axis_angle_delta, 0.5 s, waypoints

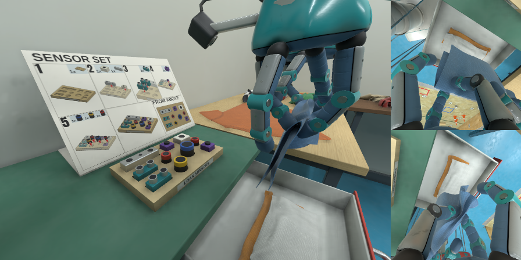R 429 -191 948, -13 -3 -99, -82 -56 12, 0, tips 0 -1 119, 50 0 123, 0 11 121, -98 0 107. L 329 -107 949, 0 -14 -99, 82 56 -8, 0, tips 0 0 118, 47 0 123, 0 -12 122, -95 0 110. Base. Head 0 22. Camera 171 0 1007, 93 0 -38, 0 -100 0

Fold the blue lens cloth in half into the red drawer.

right position: 0.0 0.0 0.1; rotation: -0.38 -0.88 0.29 0.1; thumb: 0.0 0.7 -0.5; index: 0.0 0.0 0.0; middle: 0.0 -1.0 -0.5; ring: 0.0 0.0 -0.1
left position: 0.0 0.0 0.1; rotation: -0.05 -1.00 -0.05 0.4; thumb: 0.0 -0.5 -0.3; index: 0.0 0.0 0.0; middle: 0.0 1.2 -0.7; ring: -0.1 0.0 -0.1
base: 0.0 0.0 0.0
head: 0.0 0.2
